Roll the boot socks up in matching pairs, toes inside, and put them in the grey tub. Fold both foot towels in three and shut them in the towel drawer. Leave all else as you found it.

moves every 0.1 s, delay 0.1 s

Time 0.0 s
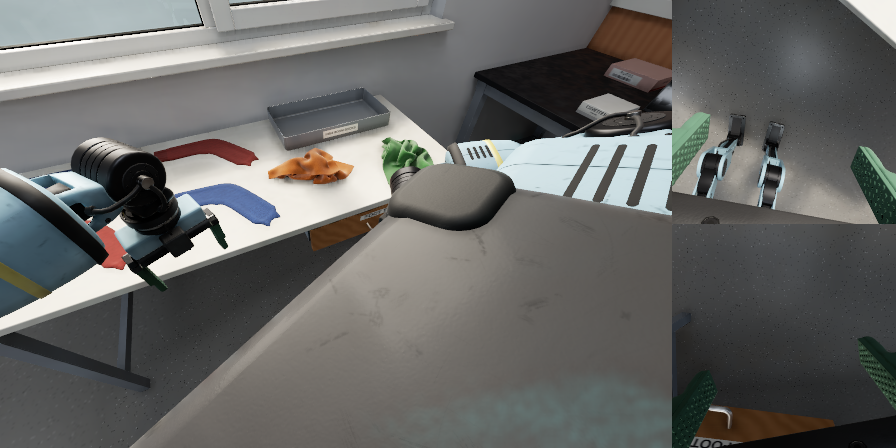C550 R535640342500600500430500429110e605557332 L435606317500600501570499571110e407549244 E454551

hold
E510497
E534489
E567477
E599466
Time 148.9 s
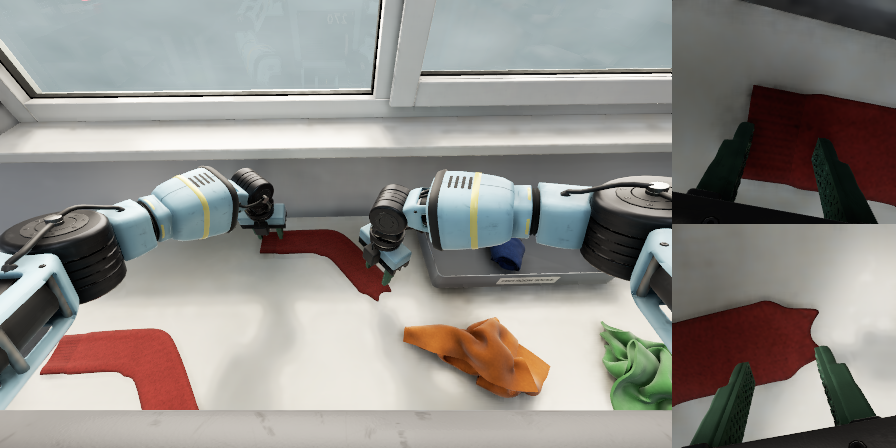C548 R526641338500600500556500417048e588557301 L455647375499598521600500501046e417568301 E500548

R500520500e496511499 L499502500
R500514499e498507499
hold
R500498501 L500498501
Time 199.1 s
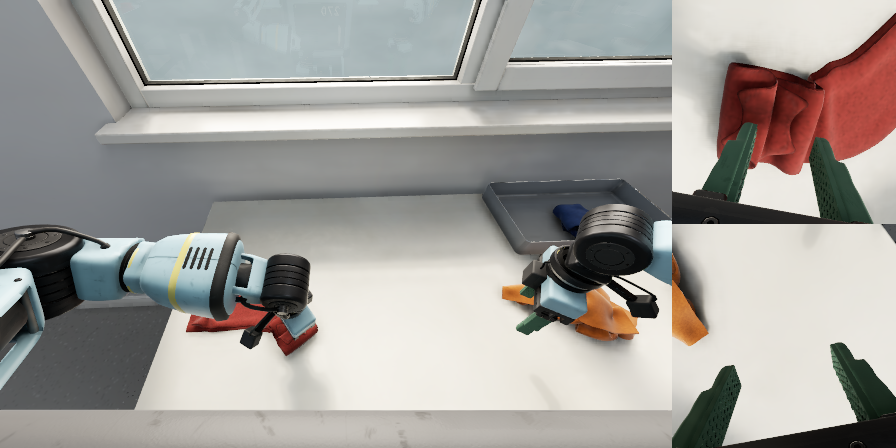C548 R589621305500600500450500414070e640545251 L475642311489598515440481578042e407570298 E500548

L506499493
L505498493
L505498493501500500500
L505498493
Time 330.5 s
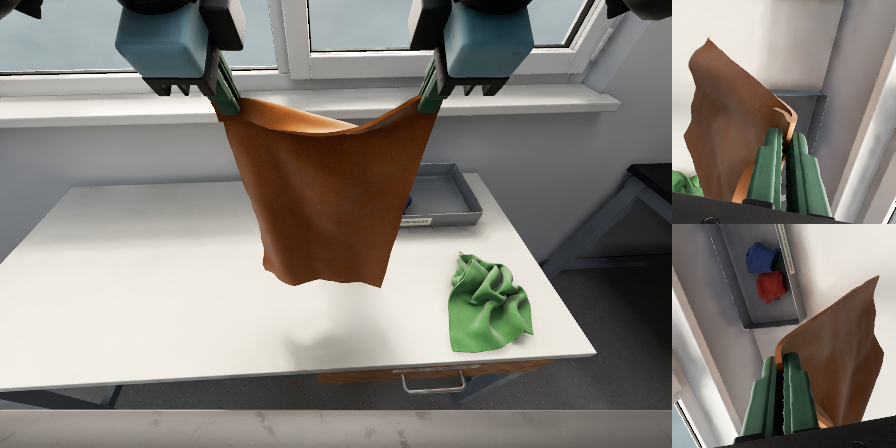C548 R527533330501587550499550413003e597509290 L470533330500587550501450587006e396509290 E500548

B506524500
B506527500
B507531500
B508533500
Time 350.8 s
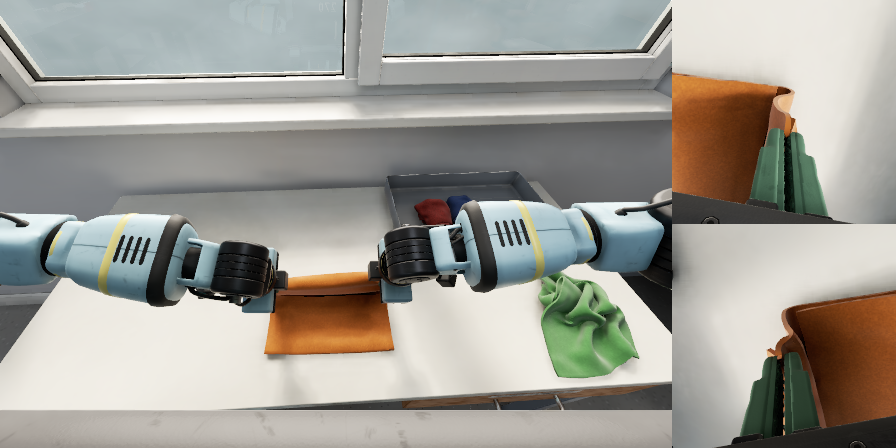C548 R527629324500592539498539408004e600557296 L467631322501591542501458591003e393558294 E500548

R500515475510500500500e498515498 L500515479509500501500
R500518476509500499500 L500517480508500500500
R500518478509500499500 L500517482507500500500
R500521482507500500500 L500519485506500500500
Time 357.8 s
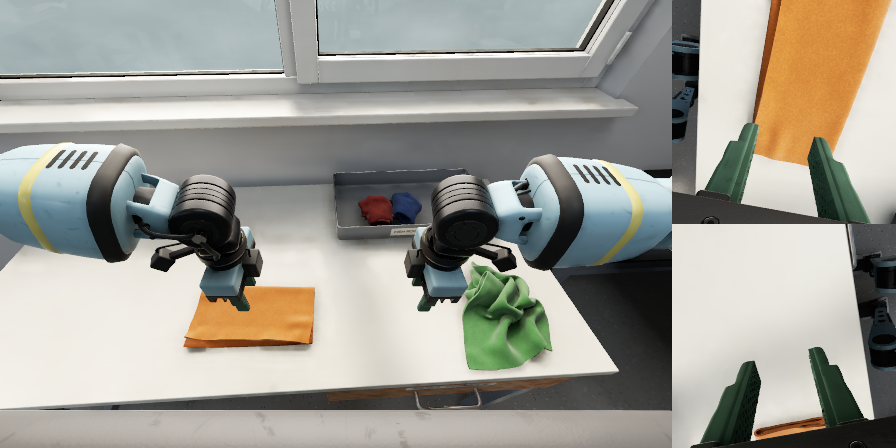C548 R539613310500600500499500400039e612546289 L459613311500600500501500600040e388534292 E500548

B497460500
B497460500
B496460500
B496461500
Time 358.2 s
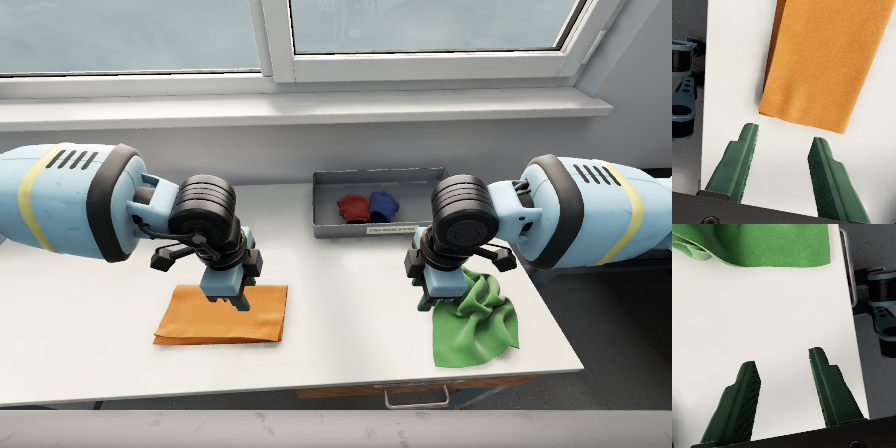C548 R539613310500600499499499400039e615546289 L459613311500600500501500600040e390534292 E500548

B497461500
B497461500
B497462500
B497463500
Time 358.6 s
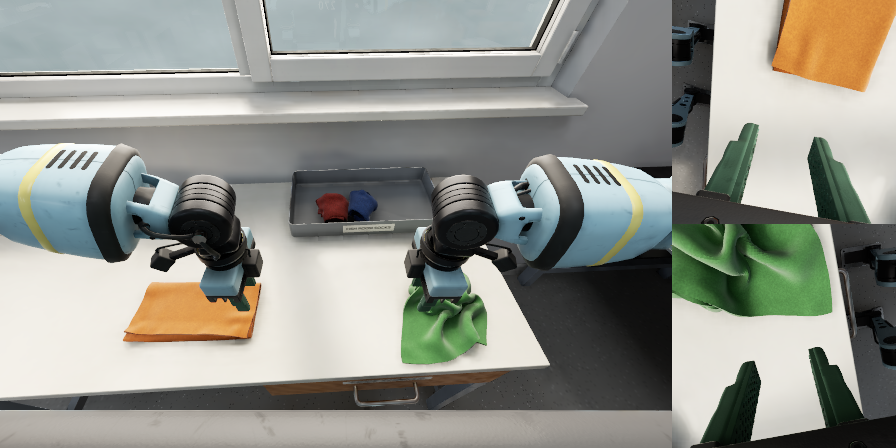C548 R539613310500600499499499400039e614546289 L459613311500600500501500600040e390534292 E500548

B497464500
B497466500
B497467500
B498469500
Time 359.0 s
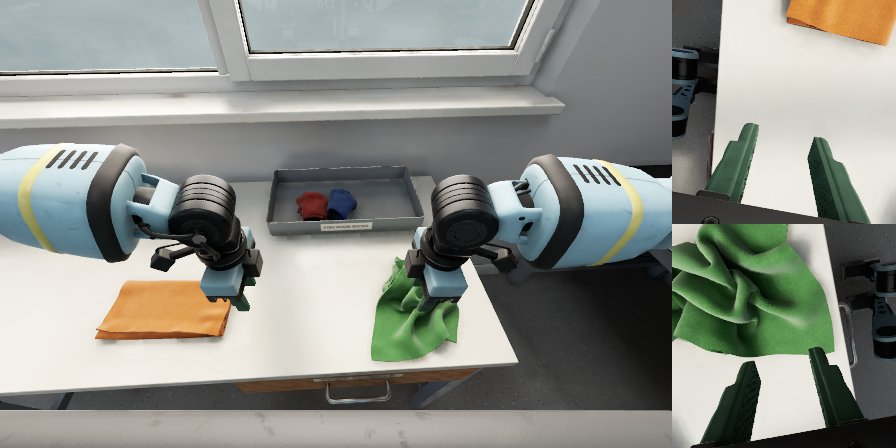C548 R539613310500600499499499400039e612546289 L459613311500600500501500600040e388534292 E500548

B498471500
B498473500
B498475500
B498477500
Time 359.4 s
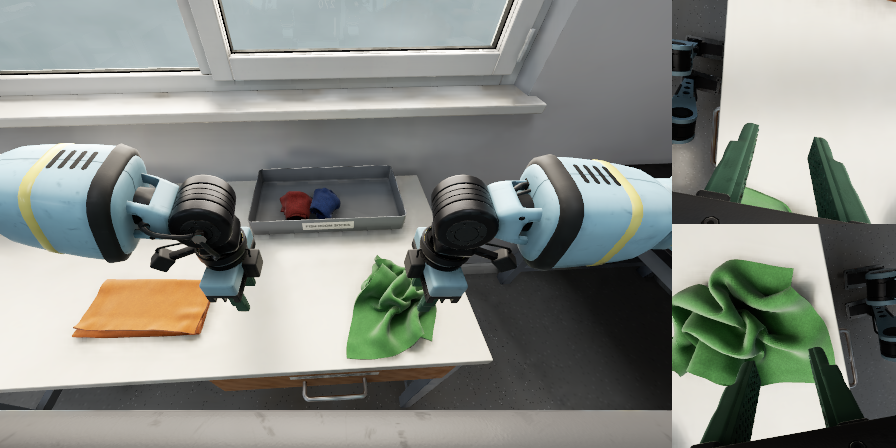C548 R539613310500600499499499400039e614546289 L459613311500600500501500600040e389534292 E500548

B498479500
B498482500
B499484500
B499487500
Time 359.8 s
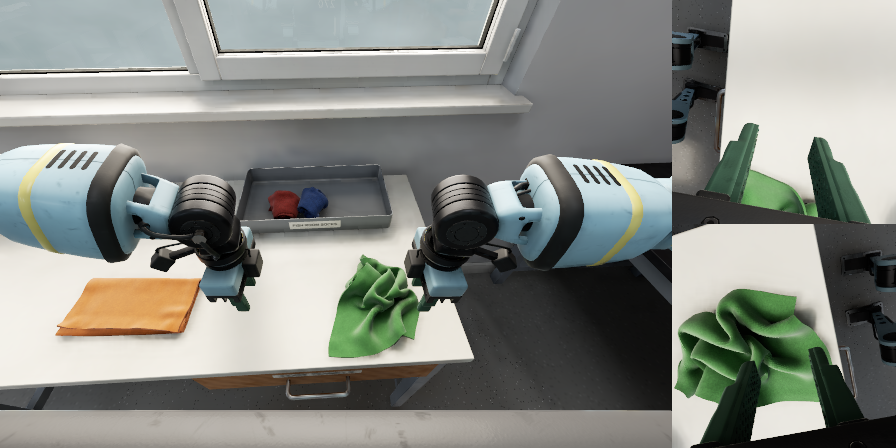C548 R539613310500600499499499400039e612546289 L459613311500600500501500600040e388534292 E500548

B499490500
B499493500
B500495500
hold
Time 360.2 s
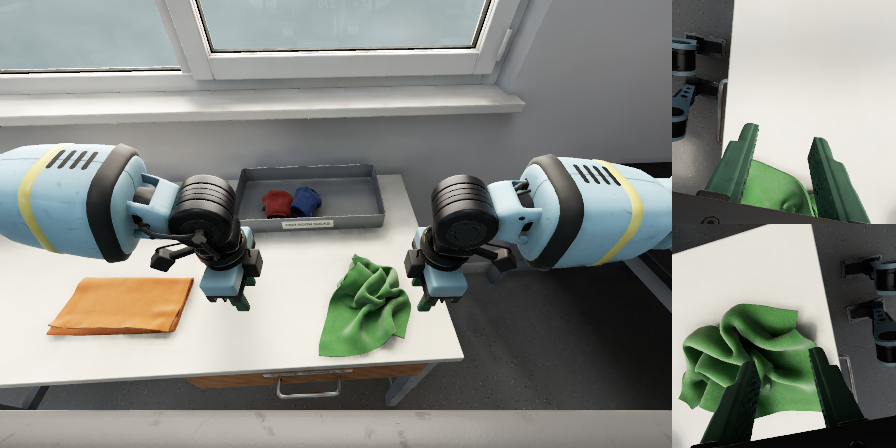C548 R539613310500600499499499400039e612546289 L459613311500600500501500600040e388534292 E500548

hold
hold
hold
hold
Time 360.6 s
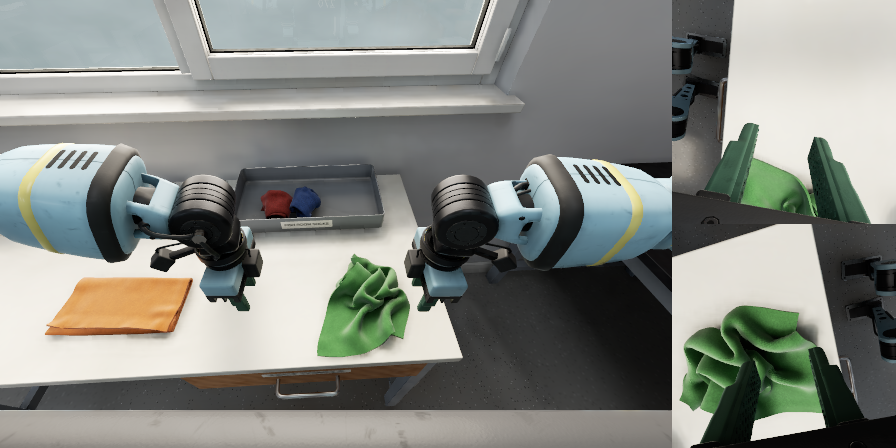C548 R539613310500600499499499400039e612546289 L459613311500600500501500600040e388534292 E500548

hold
hold
hold
R500510501500506500500 L513510497
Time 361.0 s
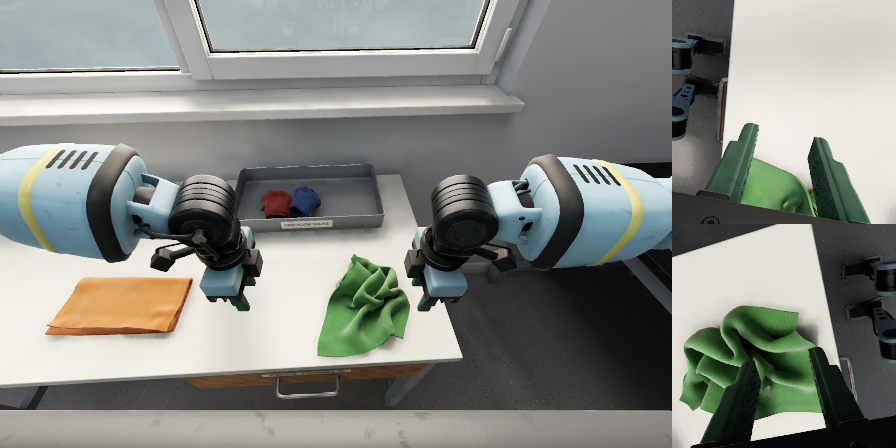C548 R539613310500600499499499400039e612546289 L459613311500600500501500600040e388534292 E500548

R500520502500512500500 L526519493500501500500
R500525502500514500500 L531523492
R500523502500514500500 L531522493501501500500
R499523502500514500500 L530523492501502500500
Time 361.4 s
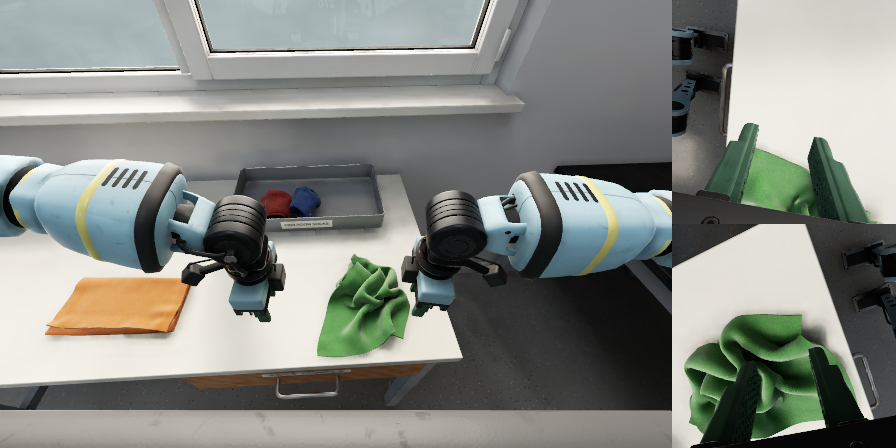C548 R539621310500600499483499402039e611550289 L469621308500600499502501600040e396538297 E500548

R499524502501513500500 L530523491e532514514
R499524501501510500500 L530522492500501500500
R499524501500507500500 L530522493500501500500
R499525500 L527524494
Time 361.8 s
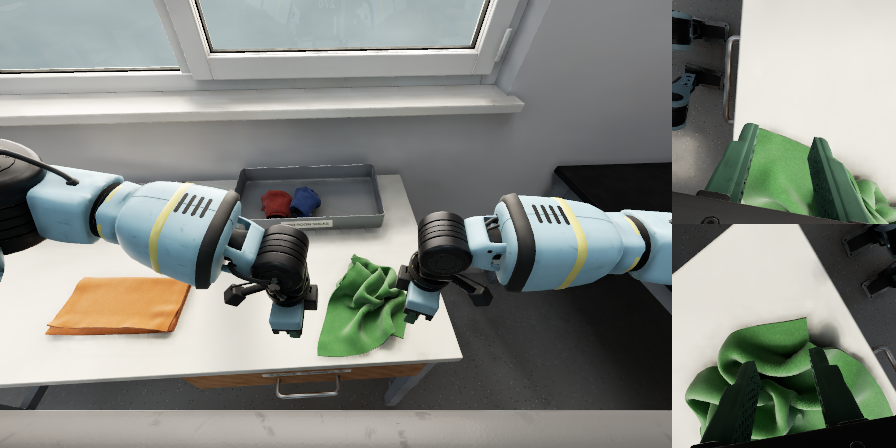C548 R539633311500600500465500406039e610558290 L484632304500600500505500600040e413547304 E500548

R499525500e495510501 L524525496
R498525500 L523526497
R497525500 L521526497
R498524500 L513524498
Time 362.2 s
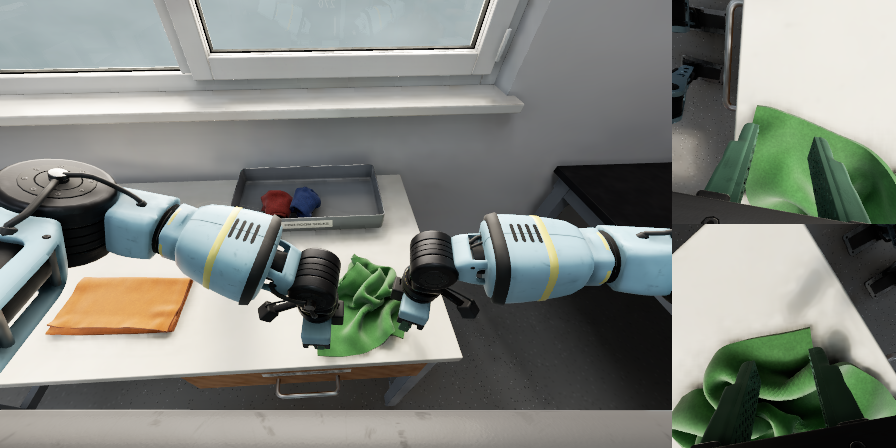C548 R538643311500600500464500407039e608561290 L493642303500600500505500600040e422554306 E500548

R498520500 L505521499
R499515500 L500515500
R499510500 L499511500
R500507500 L500508501
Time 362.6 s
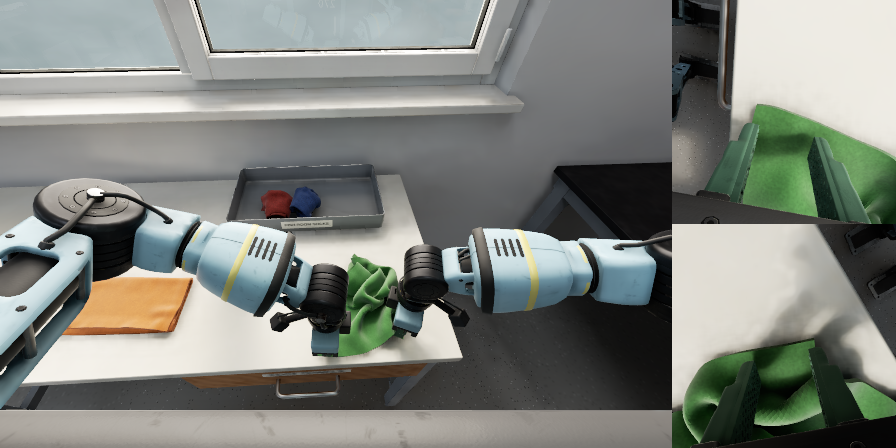C548 R537651312500600500464500407039e605567290 L496650302500600500505500600040e427561305 E500548

R500507499 L500508500
L500505500
hold
hold
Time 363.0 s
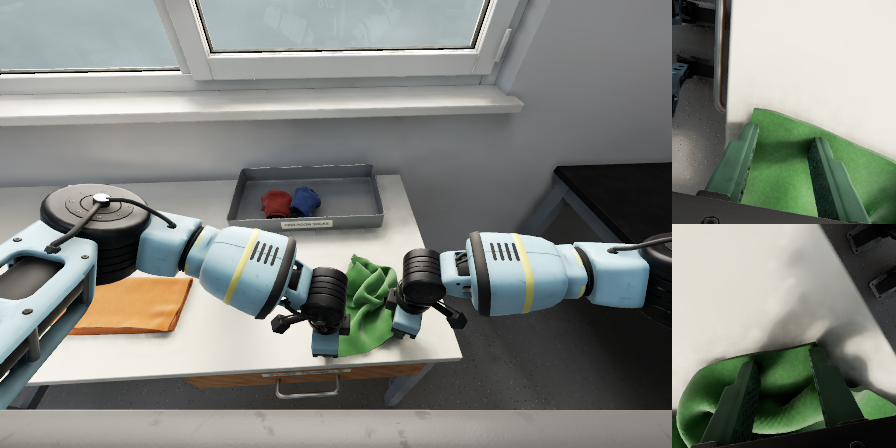C548 R537652312500600500465500407039e605568290 L496652303500600500505500600040e427562305 E500548

R500502500500500500496 L500502500500500500495
hold
hold
hold
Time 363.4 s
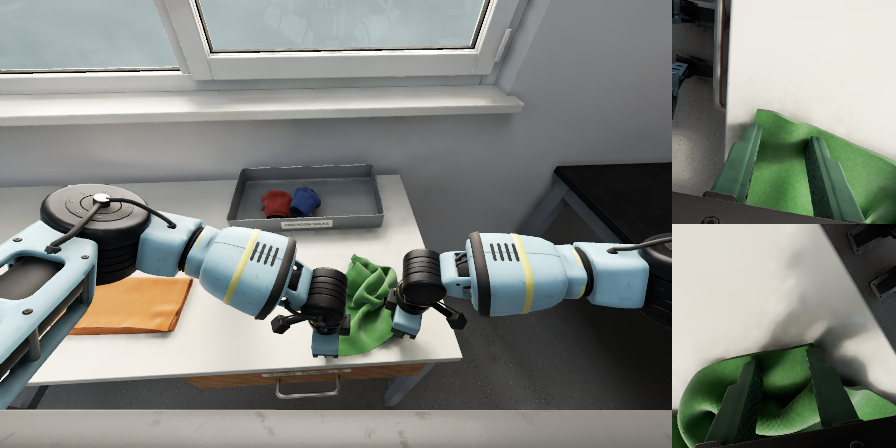C548 R537653312500600500465501407035e605568290 L496652303500600500505500600035e427562305 E500548

R500501500499500500494 L500502500500500500494
hold
hold
hold
R501502500500500500495 L500502500499500500495
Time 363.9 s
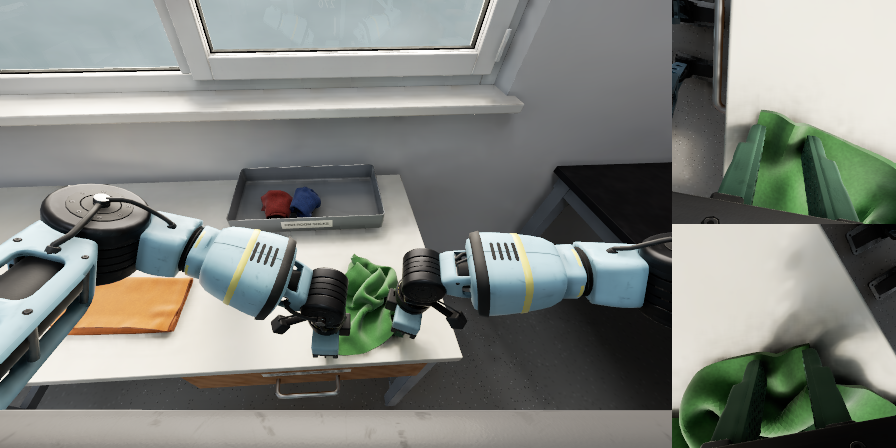C548 R537652312500600500465500406029e605568290 L496652303500600501505499600030e427562305 E500548

hold
hold
hold
R501502500500501500495 L499502499500500500495
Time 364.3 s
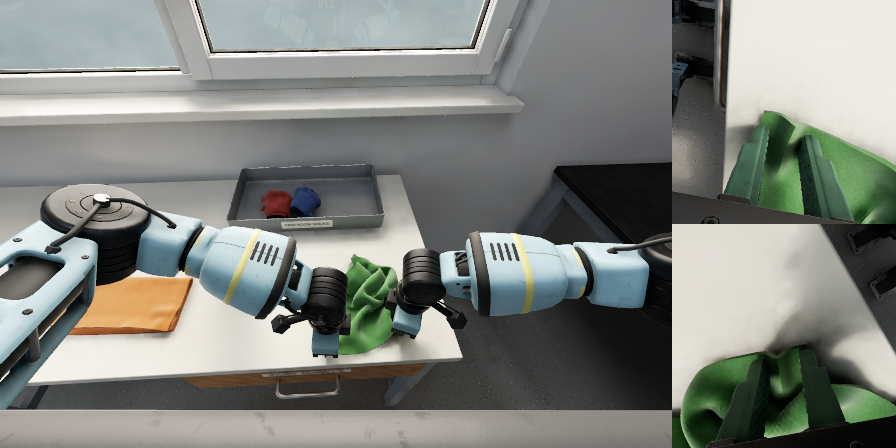C548 R537652312500600500465500406025e605568290 L496652303500600500505500600025e427562305 E500548

hold
hold
hold
R500502500499500500495 L500502500500500500495
hold
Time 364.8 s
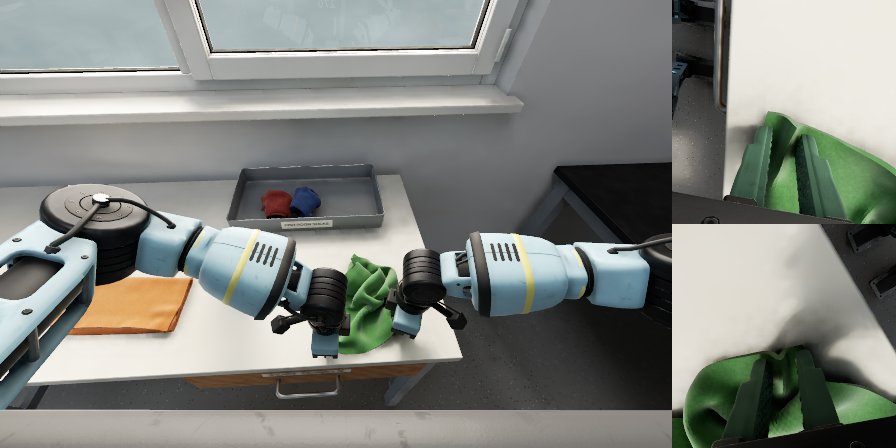C548 R537652312500600500464500407015e605568290 L496652302500600500505499600015e427562305 E500548

hold
R501502499500500500500
R501502499500500500495 L499502500499500500495
hold
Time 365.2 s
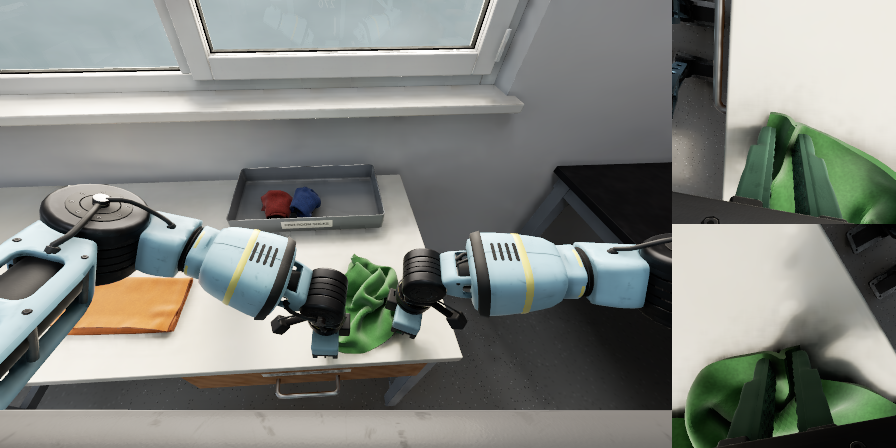C548 R537652312500600500464500407011e605568290 L496652302500600500505500600011e427562305 E500548

R500502500
hold
R500502500500500500497 L500502500500500501496
hold
hold
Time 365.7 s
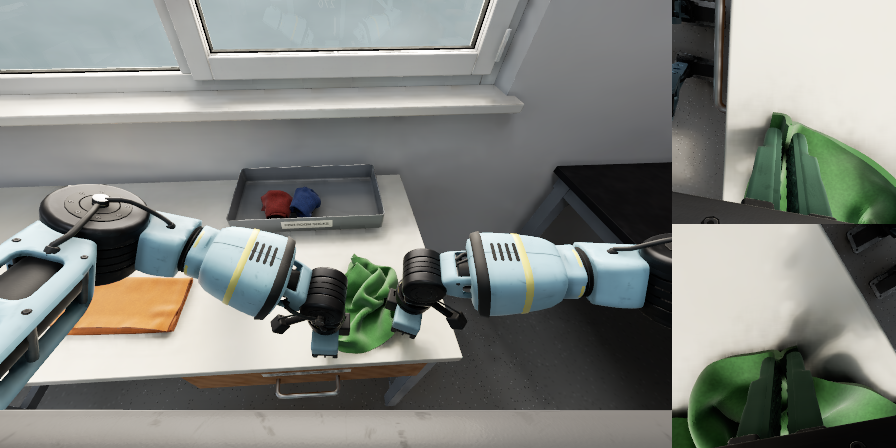C548 R537652312500600500464500407007e605568290 L496652302500600500505500600006e427562305 E500548

hold
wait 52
R500490500501497500500 L496490503501499500500e495490502
R499478501502494499500 L492479506503498500500e490481503
R499471503503493499500 L490472508504498500490
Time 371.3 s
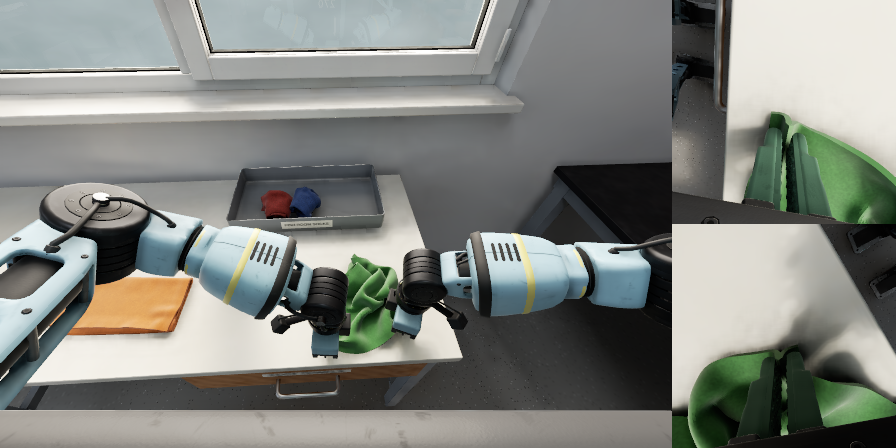C548 R537649311500600502467502406006e606565290 L495649303500600502504498600006e425558305 E500548

R498470502503493499500e503480504 L490471508503498500500
R498465504505493499500e503477503 L491465510504498500500
R498460506506493499500e504476502 L491460512506499500500
R499457507507494499500e504476501 L491457514507500500500
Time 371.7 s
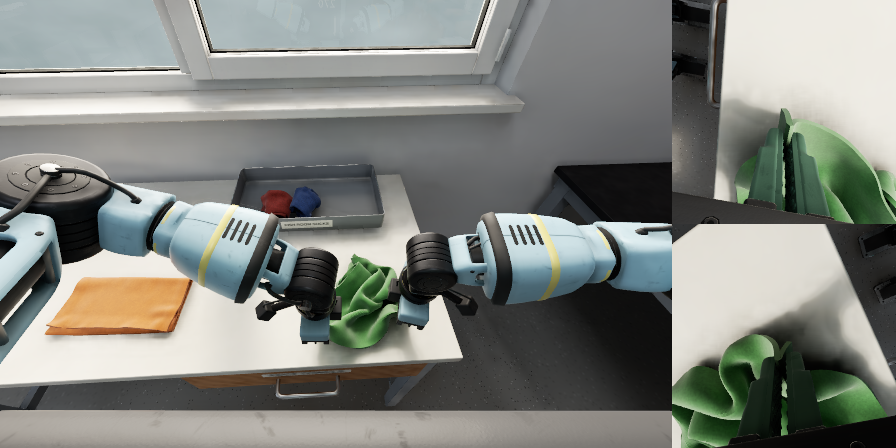C548 R536635313501600508477508403006e608556291 L491635307500600508501492600005e419547306 E500548

R498458506507494499500e504477501 L491458513507500500500
R497456506507493499495 L491456514507500500500
R498457506506493499500 L491457513507500500500
R498457507506494499500 L491457514507500500500
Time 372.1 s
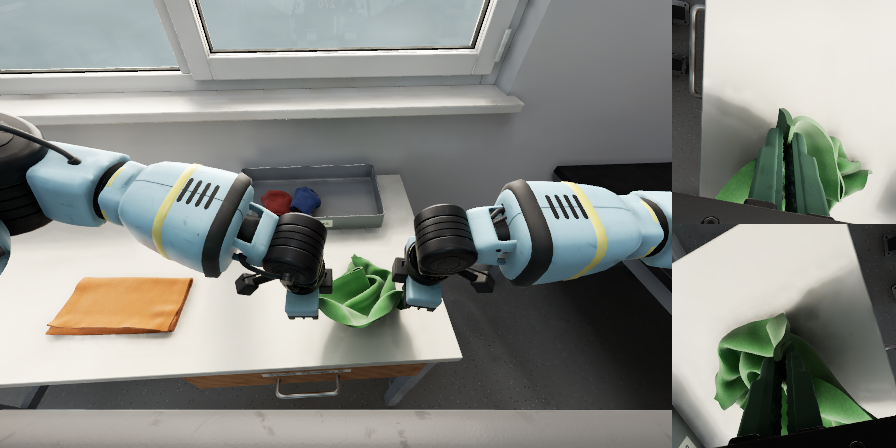C548 R536618316501598518486518403005e609549292 L487618312500598517501483598004e414538305 E500548

R498457507507494499500 L491457514507500501500
R498457507507494499500 L491457514507500500500e490473491
R498457507507494499500e501474498 L491456513507500500500e488472489
R496457506506496499500e498473498 L492457510505500500500e489475489
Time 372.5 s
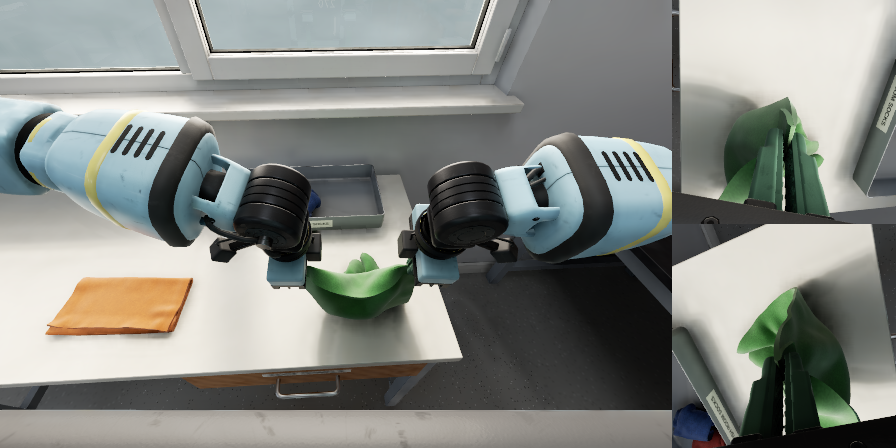C548 R535599318501596527495527404004e610539291 L483599318501596528501472596004e409526301 E500548

R495456506505498499500 L493456508504500500500
R495457506504500500500 L493457507504500500500
R496457507504500500500 L493457506504500500500
R496456507504500500500 L493456506504500500500
